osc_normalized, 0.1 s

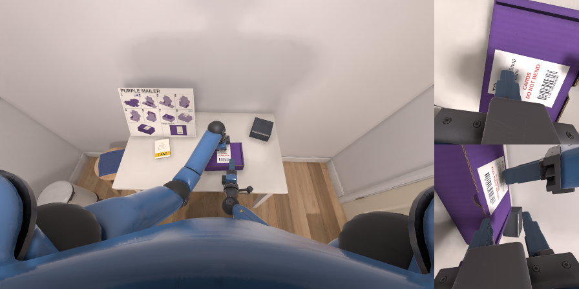R 440 -66 905, 96 -6 -27, 27 6 96, 48. L 551 -21 889, 14 -16 -98, -99 -7 -13, 0. Base. Camera 98 2 1699, 50 1 -86, 3 -100 0

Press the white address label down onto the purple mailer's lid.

[0.019, -0.075, 0.016, -0.013, 0.100, -0.029, -0.50, -0.071, -0.002, 0.002, 0.000, 0.000, 0.000, 1.00, 0.000, 0.000, 0.000]
